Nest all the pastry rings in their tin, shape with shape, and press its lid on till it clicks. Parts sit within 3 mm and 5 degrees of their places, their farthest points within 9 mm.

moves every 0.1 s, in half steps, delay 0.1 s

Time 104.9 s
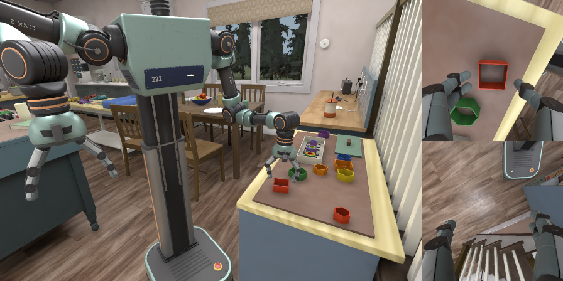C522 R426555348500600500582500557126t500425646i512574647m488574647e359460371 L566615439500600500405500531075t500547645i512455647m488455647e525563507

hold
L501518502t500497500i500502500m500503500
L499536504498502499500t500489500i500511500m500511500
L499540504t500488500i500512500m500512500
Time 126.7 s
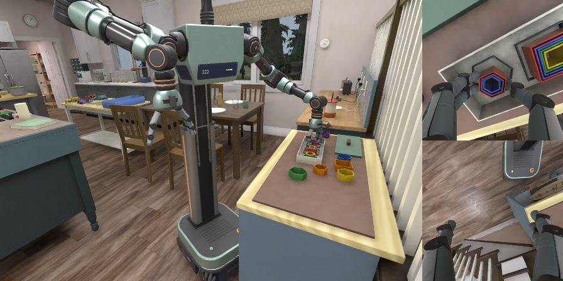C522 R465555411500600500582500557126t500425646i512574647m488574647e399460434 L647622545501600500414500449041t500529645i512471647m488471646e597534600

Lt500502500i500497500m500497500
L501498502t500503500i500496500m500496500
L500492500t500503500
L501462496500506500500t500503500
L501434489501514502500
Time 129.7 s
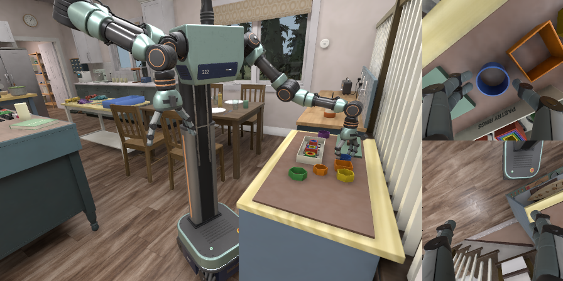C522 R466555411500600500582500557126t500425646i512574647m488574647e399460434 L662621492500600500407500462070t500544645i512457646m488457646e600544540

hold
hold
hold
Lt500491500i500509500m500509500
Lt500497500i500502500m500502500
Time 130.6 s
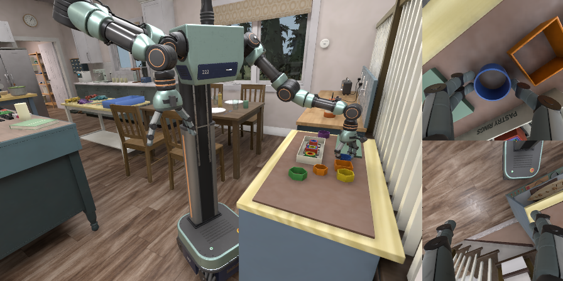C522 R466555411500600500582500557126t500425646i512574647m488574647e399460434 L661623492500600500407500462058t500538645i512462647m488462646e600544539

Lt500496500i500502500m500502500
Lt500492498i500505499m500504499
Lt500488498i500507499m500507499
hold
L499490502t500488498i500510499m500509499
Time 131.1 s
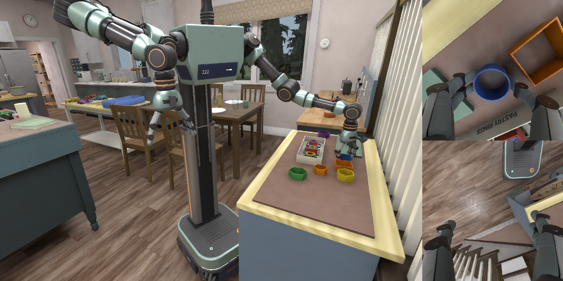C522 R466555411500600500582500557126t500425646i512574647m488574647e399460434 L661623492500600500407500462054t500535645i512464647m488465646e600544539

L499474502
L497452503500504500500
L493434504501510502500m500509499
L477434508501512502500
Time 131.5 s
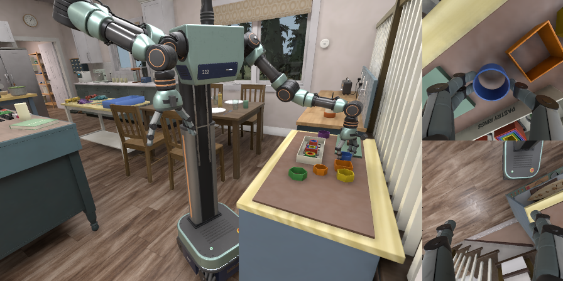C522 R466555411500600500582500557126t500425646i512574647m488574647e399460434 L661617492500600500407500464053t500535645i512465647m488465647e600545542

L454456514500508500500
L429482520
L409492525
L400498528
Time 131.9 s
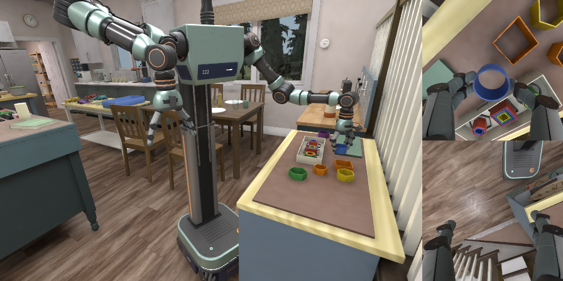C522 R466555411500600500582500557126t500425646i512574647m488574647e399460434 L650609495501600500405500468053t500535645i512465647m488465647e594551554

L396500529
L403502525
L413508523
L436512517
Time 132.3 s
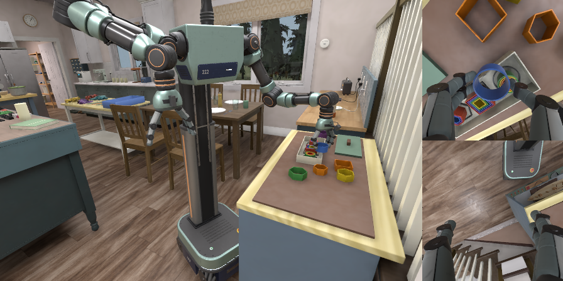C522 R465555411500600500582500557126t500425646i512574647m488574647e399460434 L630609500501600500405501468053t500535645i512465647m488465647e583557566

L464514511
L485510504
L495508503
L499504502
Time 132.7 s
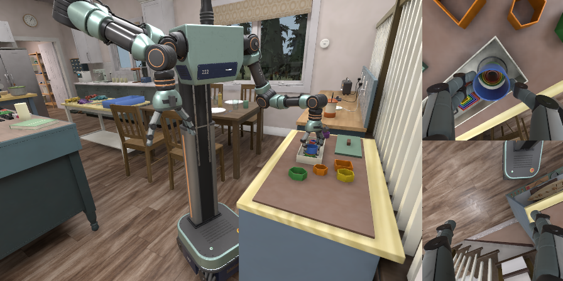C522 R465555411500600500582500557126t500425646i512574647m488574647e399460434 L623612501500600500405500468053t500535645i512465647m488465647e579559568

hold
hold
L501498502
hold
hold
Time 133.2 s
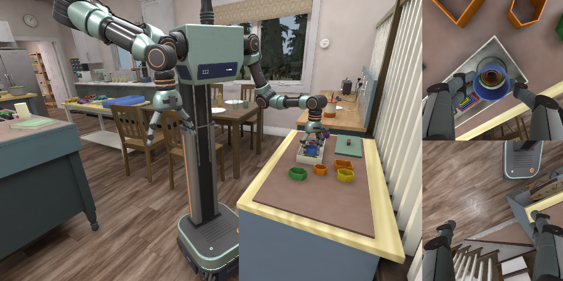C522 R465555411500600500582500557126t500425646i512574647m488574647e399460434 L623613501500600500405500468053t500535645i512465647m488465647e579559568

hold
L501502504
L499504504499500498500
L499508504
L499510502
L499512502
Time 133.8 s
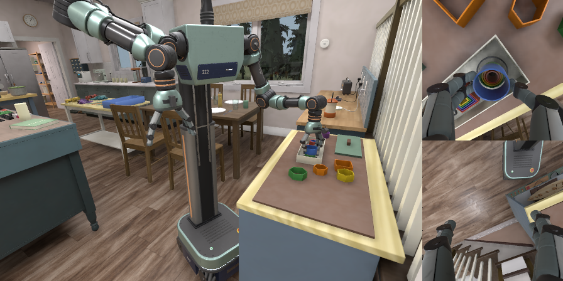C522 R465555411500600500582500557126t500425646i512574647m488574647e399460434 L623614502501600500405501468053t500535645i512465647m488465647e578559568

L499510502
L499510502
L498510501
L498510501
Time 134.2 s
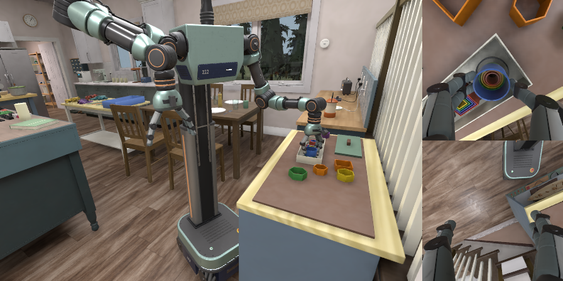C522 R465555411500600500582500557126t500425646i512574647m488574647e399460434 L623616502501600500405501468053t500535645i512465647m488465647e577559568

L500510500
L501510502
L501510502
L501512502
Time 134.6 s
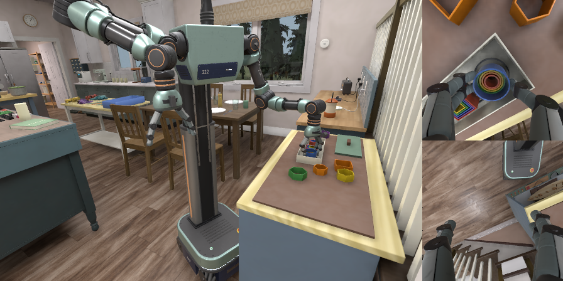C522 R465555411500600500582500557126t500425646i512574647m488574647e399460434 L623619502501600500405501468053t500535645i512465647m488465647e576560567

L501510502
L499510502
L499510502
L499508502
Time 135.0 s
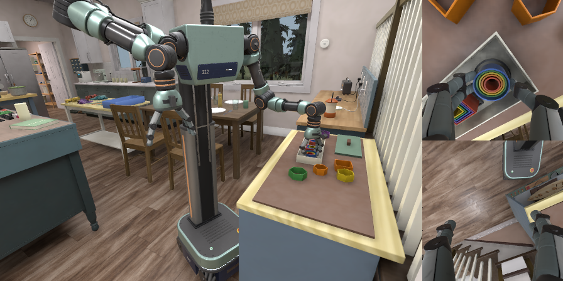C522 R465555411500600500582500557126t500425646i512574647m488574647e399460434 L623621502501600500405501468053t500535645i512465647m488465647e576560567

hold
hold
Lt500491499i500508499m500508499
L500500500t500496500i500503500m500503500
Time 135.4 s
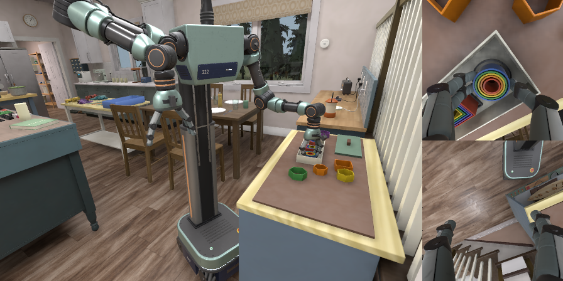C522 R465555411500600500582500557126t500425646i512574647m488574647e399460434 L623622502501600500405501468053t500535645i512465647m488465647e576560567

Lt500501500i500499500m500499500
Lt500502500i500498500m500498500
L499498502t500503500i500497500m500497500
L499492502t500504500i500496500m500496500
L499462498500508500500t500507500i500494500m500493500
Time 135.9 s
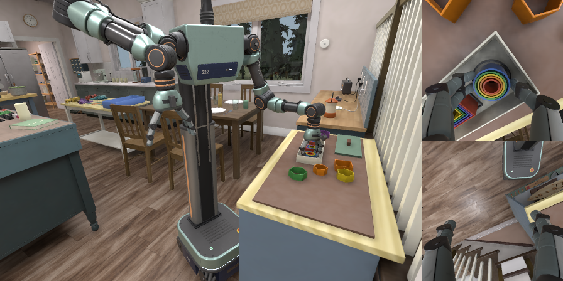C522 R465555411500600500582500557126t500425646i512574647m488574647e399460434 L622622502501600500405501468059t500538646i512462647m488462647e576560566

L499436490501514502500m500495500
L498440469501516502500
L497468447501512502500
L495490425500510500500
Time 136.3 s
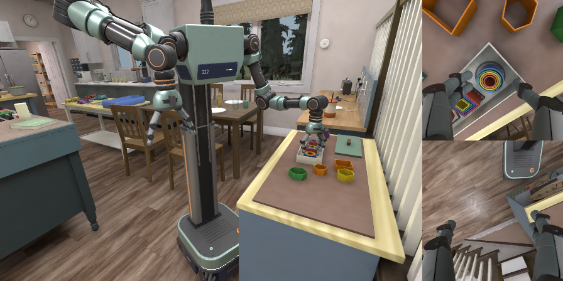C522 R465555411500600500582500557126t500425646i512574647m488574647e399460434 L622612497500600500403500477069t500544646i512457647m488457647e578560564

L493496409500510500500
L491498403500512500500
L492498405500510500500
L492508421499510498500
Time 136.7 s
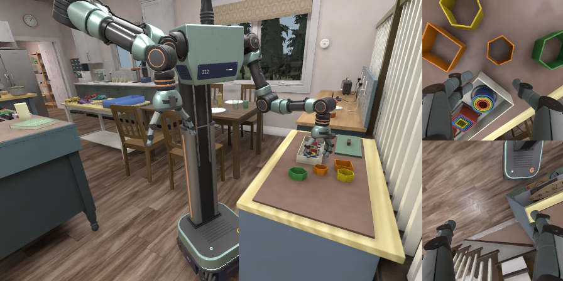C522 R465556411500600500582500557126t500425646i512574647m488574647e399460434 L621612476499600500401500485070t500544646i512457647m488457647e574559540

L495518441499510498500
L499518471
L499508490
hold
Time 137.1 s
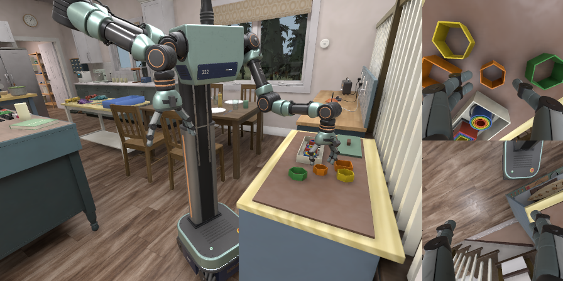C522 R465556411500600500582500557126t500425646i512574647m488574647e399460434 L620615467500600501401500489070t500544646i512457647m488457647e573557532

hold
hold
hold
L501518504t500492500i500508500m500508500
L501536504t500488500i500512500m500512500
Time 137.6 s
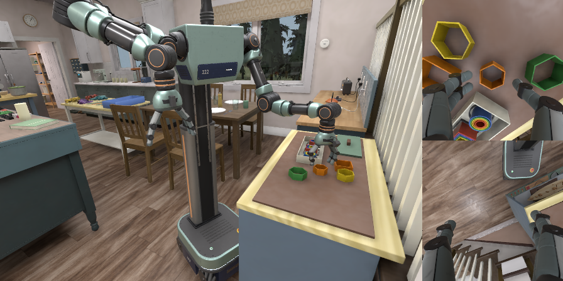C522 R465555411500600500582500557126t500425646i512574647m488574647e399460434 L620615467500600500401500489070t500544646i512457647m488457647e573557532

L499540504t500488500i500512500m500512500
L501530502498500501500t500498500i500502500m500502500
L501518502t500494499i500504499m500504499
Lt500490498i500507499m500507499
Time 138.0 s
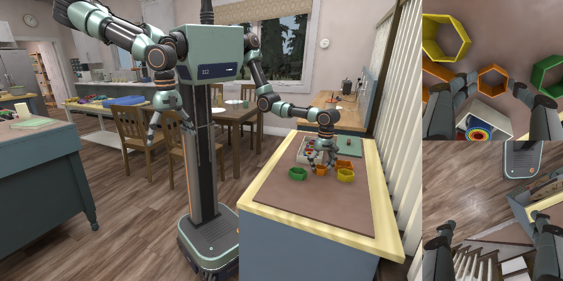C522 R465555411500600500582500557126t500425646i512574647m488574647e399460434 L620623468500600500401500489051t500534646i512466647m488467647e573557532

Lt500488497i500509498m500509498
L500496500t500489497i500509498m500510498
L501482502i500509498
L501464502500502500500t500489498
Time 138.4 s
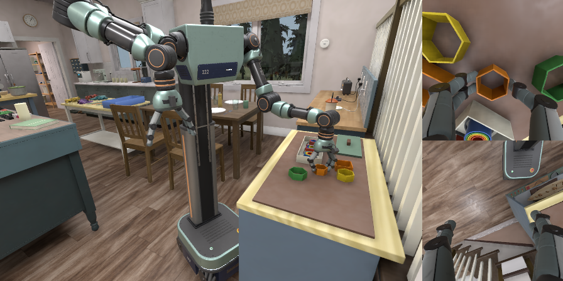C522 R465556411500600500582500557126t500425646i512574647m488574647e399460434 L620622467500600500401500489047t500532645i512468646m488468646e573557532

L500442508500508500500
L504430514500516500500
L509446529500526500500
L515470542500534500500
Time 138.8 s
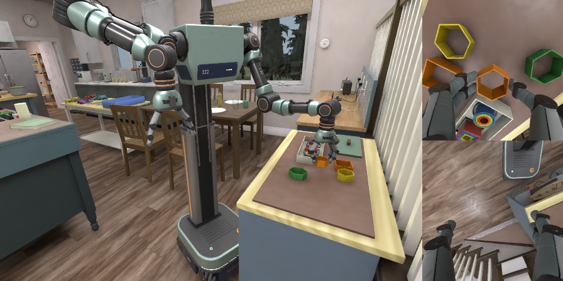C522 R465556411500600500582500557126t500425646i512574647m488574647e399460434 L621611469500600500400500497047t500532645i512468646m488468646e574557533

L519490557501538502500
L524496568500540500500
L527498572500540500500
L525500572500538500500
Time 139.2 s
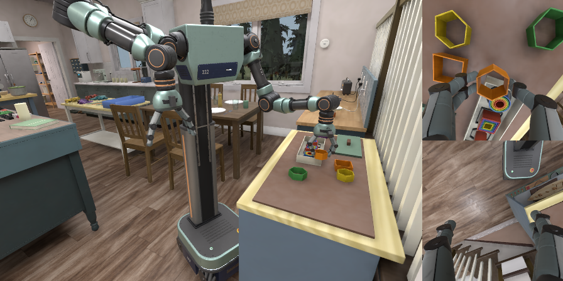C522 R466556411500600500582500557126t500425646i512574647m488574647e399460434 L625609481500600500403500525047t500532645i512468646m488468646e577559543

L525500572500538500500
L525500572500538500500
L524498570500538500500
L525498572501540502500
